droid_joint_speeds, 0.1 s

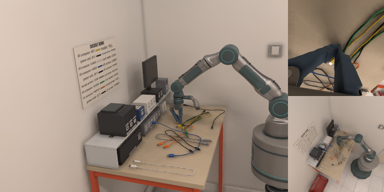R joints -4 39 90 0 51 -92, 633 41 841, 0 -1 -100, -99 -11 1, 0. Torso joints 79. Base. Camera 8 1621 1594, 46 -83 -31, -88 -46 -8

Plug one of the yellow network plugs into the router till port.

[0.00, 0.01, 0.01, 0.00, -0.02, 0.00, 1.00, 0.000, 0.000, 0.000, 0.00]
